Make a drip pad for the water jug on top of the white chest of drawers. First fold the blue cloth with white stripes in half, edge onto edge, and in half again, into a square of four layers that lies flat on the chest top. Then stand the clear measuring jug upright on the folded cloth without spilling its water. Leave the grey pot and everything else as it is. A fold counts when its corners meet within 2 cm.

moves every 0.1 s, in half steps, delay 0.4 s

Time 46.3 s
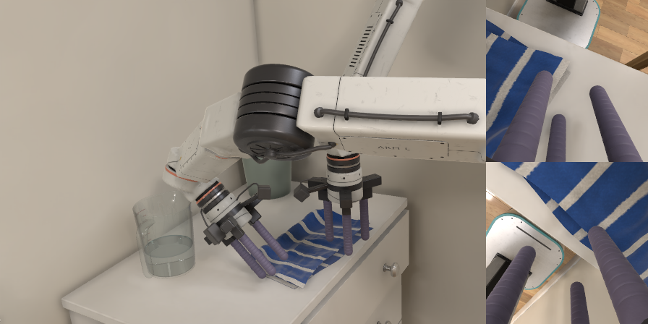C519 R542641508501600499422501562066e597497521 L504640487556576468486470405048e511549430

R503502500 L498498497498536501500
R501502502 L496500495501536502500
L498500497501536502500
R502500499501500502500 L498498497500538500503
R503502500 L496498498500538500500e505512514
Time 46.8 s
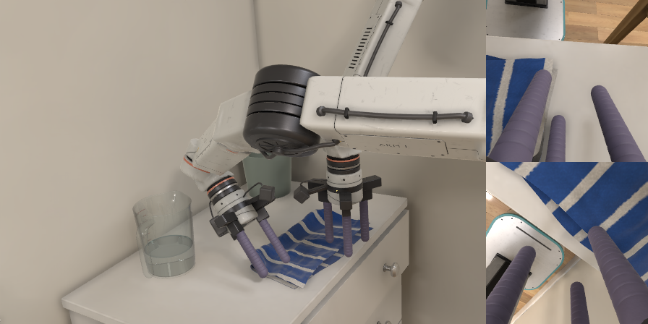C519 R542642507501600499422501562066e596497521 L502641486541576450454470417051e514550437

R503502500 L496500498498536501500
L496500501498536501500
R502502499 L496500501500538500500
R503502500 L496500501501536502500
R503502500 L496500501501536502500
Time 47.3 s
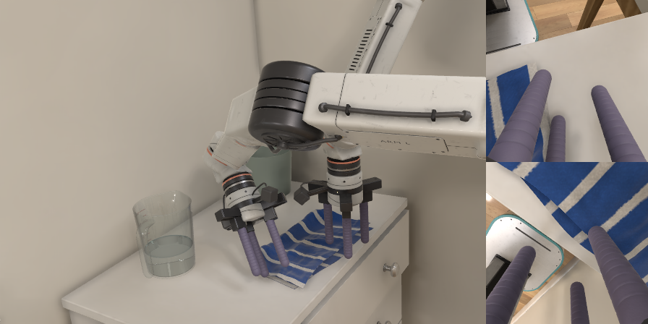C519 R542643508500600500422500562066e596498521 L501641486521576439427471438054e515550440

R502502499 L496500501500538500503
R500502500 L496500501500536500500e496512495
R500502500 L497500502500536500500
R503502500 L494500502500536500500
R503504500 L495500504500536500500
